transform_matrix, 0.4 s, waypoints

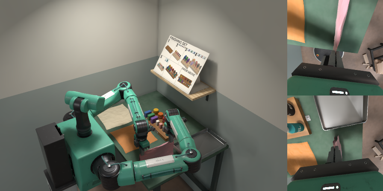R 592 -69 133, 0 0 -100, -3 -100 0, 2. L 370 -63 135, 0 -1 -100, -4 -100 1, 2. Base. Camera -264 -1076 1321, 46 71 -54, 84 -55 -1
right matrix: 0.999 -0.034 -0.002 0.592 -0.034 -0.999 0.005 -0.069 -0.002 -0.004 -1.000 0.133; gripper: 0.002
left matrix: 0.999 -0.042 0.001 0.370 -0.042 -0.999 -0.009 -0.063 0.002 0.009 -1.000 0.135; gripper: 0.002
base: 0.000 0.000 0.000

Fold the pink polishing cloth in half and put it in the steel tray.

right matrix: 0.999 -0.032 -0.001 0.593 -0.032 -0.999 0.001 -0.069 -0.001 -0.001 -1.000 0.161
left matrix: 0.999 -0.032 0.007 0.370 -0.032 -0.999 -0.005 -0.063 0.007 0.005 -1.000 0.165; gripper: 0.004
base: 0.000 0.000 0.001
